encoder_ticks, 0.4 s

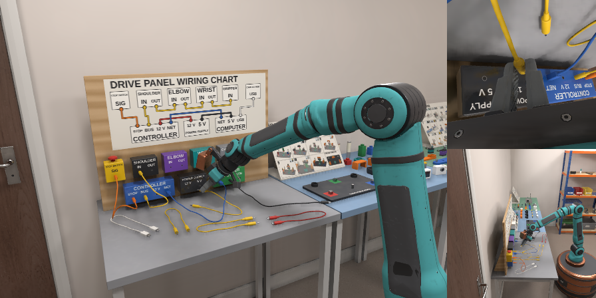R joints -26 7 108 39 30 -55, 717 406 70, 41 56 -72, -81 59 0, 11. Camera -416 562 517, 95 -20 -24, -22 -98 -4
1746,2122,3282,2489,2394,1422,11

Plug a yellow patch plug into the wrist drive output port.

1690,2072,3234,2087,2363,1998,0
